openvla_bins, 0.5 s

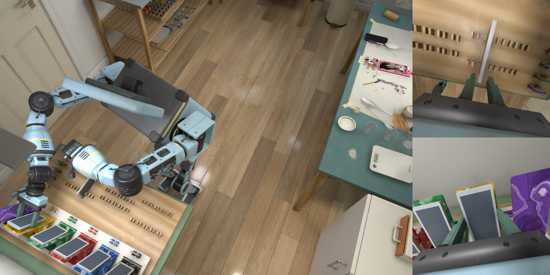R -760 347 1277, -35 93 13, -90 -37 23, 67. L -554 160 1442, 1 52 86, -90 -38 24, 25. Base. Camera 1417, -1 -51 -86

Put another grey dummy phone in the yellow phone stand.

128 135 136 128 127 126 200 128 145 157 131 128 124 59 128 128 128
